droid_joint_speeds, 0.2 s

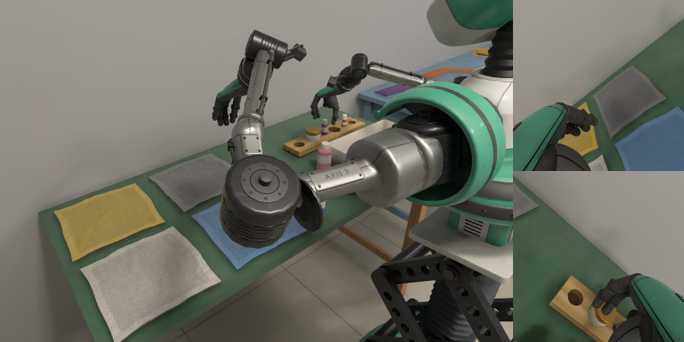R joints 60 40 -52 100 40 -79 43, 580 -157 170, 1 -1 -100, 100 5 1, 58, tips 15 10 124, 24 83 125, 6 83 125, -10 40 66, -21 39 59. L joints 84 84 -55 129 78 -83 44, 427 289 331, 0 0 -100, -100 0 0, 96, tips 15 12 123, 21 -106 124, 4 -106 125, -13 -107 122, -28 -104 102. Torso joints 284. Base. Camera -214 737 694, 68 -51 -53, -62 -79 -4

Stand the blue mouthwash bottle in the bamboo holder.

[-0.10, -0.11, -0.09, 0.48, -0.17, -0.29, 0.35, 0.39, 0.000, 0.000, 0.000, 0.000, 0.000, 0.000, 0.000, 0.000, 0.000, 0.000, 0.000, 0.000, 0.000, 0.000, 0.000, 0.00, 0.00, 0.00, 0.00, 0.00, 0.00, 0.00, 0.00, 0.000, 0.000, 0.000, 0.000, 0.000, 0.000, 0.000, 0.000, 0.000, 0.000, 0.000, 0.000, 0.000, 0.000, 0.000, 0.000, 0.000, 0.000, 0.00]
